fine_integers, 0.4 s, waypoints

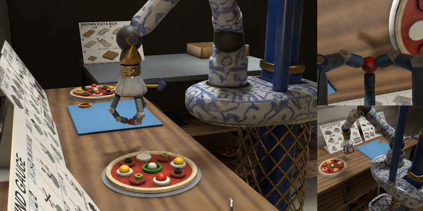R 470 184 84, -1 -1 -100, 74 68 -1, 22, tips 0 -19 131, 16 9 132, -17 9 132. Base. Camera 743 1281 459, -30 -91 -27, -95 31 -1
47027,18442,8392,-12656,-28748,189,2159,0,-1942,13132,1579,870,13173,-1678,877,13154,0,0,0

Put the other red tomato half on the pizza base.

46539,27436,6108,-12631,-28730,105,716,0,-1619,12972,1043,640,12880,-1159,696,12870,-11,-23,1
